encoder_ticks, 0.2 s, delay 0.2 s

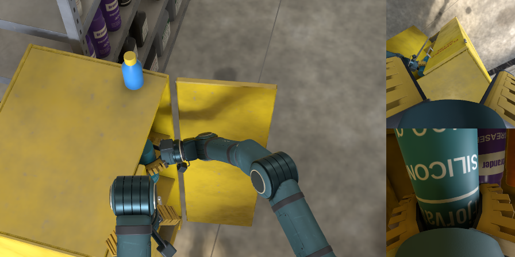R joints -1 69 -8 70 -86 -58 38, 740 9 1014, 41 89 -18, -91 42 0, 61. L joints -11 0 23 80 -18 110 29, 364 150 1494, 0 0 -100, 0 100 0, 87. Torso joints 194. Camera -53 249 2702, 42 -22 -88, -49 -87 -2
2032,2838,1954,2850,1073,1387,2483,61,1926,2050,2307,2954,1845,3305,2376,87,194

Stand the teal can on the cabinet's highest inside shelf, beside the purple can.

2001,2950,1939,2636,1009,1371,2622,43,1926,2050,2307,2955,1845,3305,2377,87,194
